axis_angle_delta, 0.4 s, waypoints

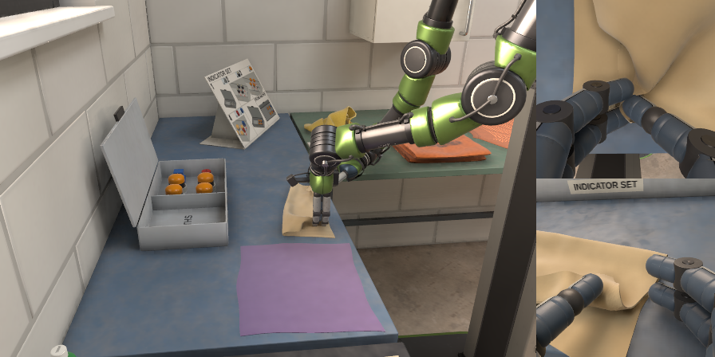R 409 -302 30, 95 20 -25, 20 -98 0, 32, tips 0 -25 145, 12 23 146, -12 24 147. L 439 -65 26, 0 0 -100, -9 -100 0, 0, tips 0 7 145, 12 -3 147, -12 -3 147. Base. Camera 645 933 594, -7 -91 -41, -100 8 -1

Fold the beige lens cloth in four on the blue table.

right position: -0.4 0.0 0.1; rotation: 0.12 0.12 -0.98 0.3; gripper: 3.0; thumb: 0.0 0.0 0.0; index: 0.0 0.0 0.0; middle: 0.0 0.0 0.0
left position: 0.0 0.0 0.0; gripper: 0.0; thumb: 0.0 -2.7 -1.7; index: 0.0 2.2 -1.3; middle: 0.0 2.2 -1.3
base: 0.0 0.0 0.0
